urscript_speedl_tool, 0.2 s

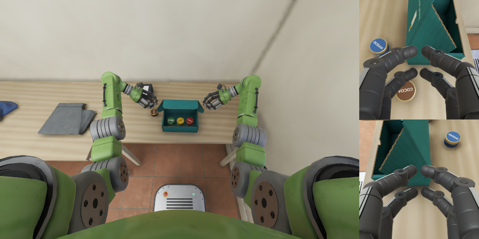R 169 572 498, -77 64 1, 1 0 100, 4, tips 19 -10 147, 18 10 147, -18 10 147, -18 -10 147. L -162 571 505, 76 65 -4, -5 0 -100, 4, tips 19 10 147, 18 -10 147, -18 -10 146, -18 9 146. Base. Head 0 56. Camera 732, 0 83 55, 100 0 0

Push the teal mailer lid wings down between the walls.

speedl(in_tool([0.000, 0.000, 0.000, 0.00, 0.00, 0.00]), a=5) # right
rq_move(249) # right
set_thumb([0.000, 0.000, 0.000]) # right
set_index([0.000, 0.000, 0.000]) # right
set_middle([0.000, 0.000, 0.000]) # right
set_ring([0.000, 0.000, 0.000]) # right
speedl(in_tool([0.001, -0.002, 0.005, 0.00, 0.00, 0.00]), a=5) # left
rq_move(246) # left
set_thumb([0.000, 0.000, 0.000]) # left
set_index([0.000, 0.000, 0.000]) # left
set_middle([0.000, 0.000, 0.000]) # left
set_ring([0.000, 0.000, 0.000]) # left
set_base([0.000, 0.000, 0.00])
set_head([0.00, 0.00])
